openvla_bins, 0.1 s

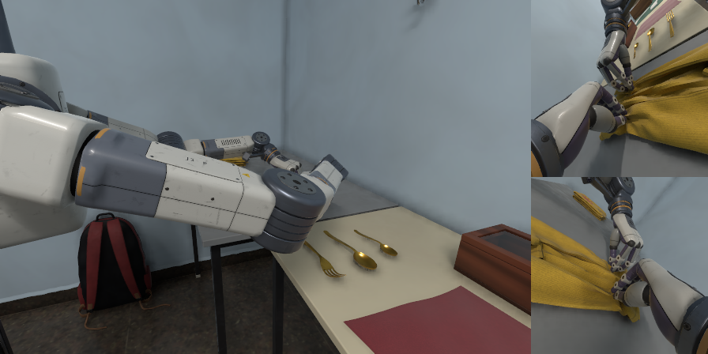R 130 72 879, -3 77 64, -9 -64 76, 0, tips 13 42 125, 22 48 125, 3 52 126, -13 47 122, -28 49 109. L 103 49 952, 32 94 14, -69 14 71, 0, tips 13 -38 125, 21 -50 126, 4 -50 126, -12 -47 122, -27 -49 110. Camera 1142, 0 -95 -31

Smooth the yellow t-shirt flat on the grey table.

129 128 127 126 128 128 0 128 128 128 128 128 128 128 128 128 128 128 128 128 128 128 128 127 130 129 128 129 0 128 128 128 128 128 128 128 128 128 128 128 128 128 128 128
